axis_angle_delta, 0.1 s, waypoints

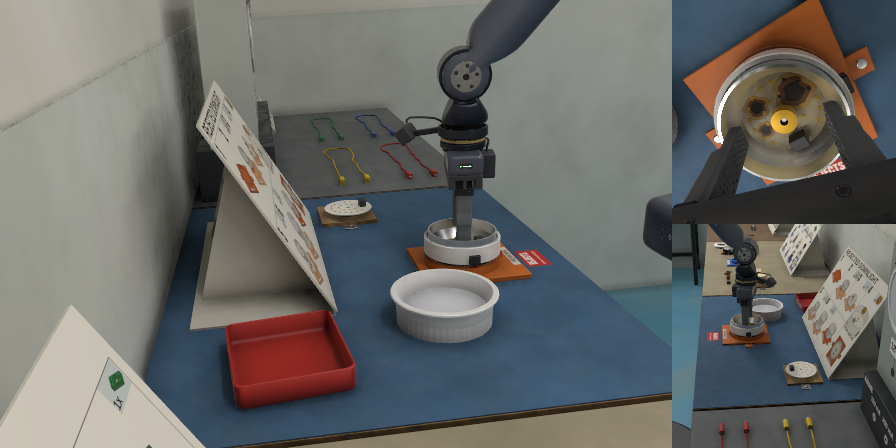R 408 -210 883, 0 0 -100, -53 -85 0, 65. Base. Camera 961 537 1225, -40 -85 -34, -90 44 -5

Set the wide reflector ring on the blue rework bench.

position: 0.0 0.0 -0.2; rotation: -0.28 0.28 0.92 0.7
base: 0.1 0.0 0.0
